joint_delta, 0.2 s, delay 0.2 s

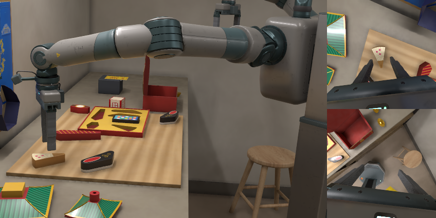R joints 115 35 -88 111 -65 97 -101, 504 -134 320, 0 0 -100, 0 -100 0, 128. L joints 31 99 -51 66 106 -76 41, 332 867 78, 0 -1 -100, 95 -30 0, 64. Torso joints 653. Base. Camera -803 1483 545, 70 -67 -27, -68 -73 5

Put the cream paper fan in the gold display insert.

L498496491485504511490500 B500500500
